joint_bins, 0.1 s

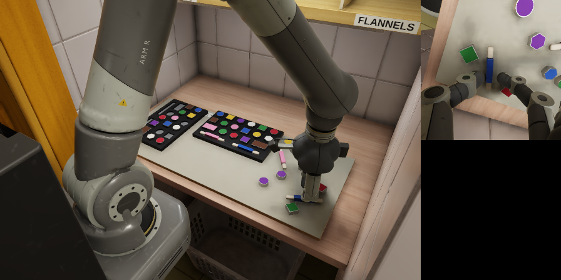R joints 13 19 -26 125 6 44 -87, 415 -244 59, 5 2 -100, 92 40 5, 19, tips 0 -22 176, 30 125 157, 0 20 178, -30 125 157. Torso joints 728. Camera -145 -361 647, 64 45 -63, 55 -83 -4

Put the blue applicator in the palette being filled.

129 129 129 128 129 126 128 31 128 128 128 128 128 128 128 128 128 128 128 128 128
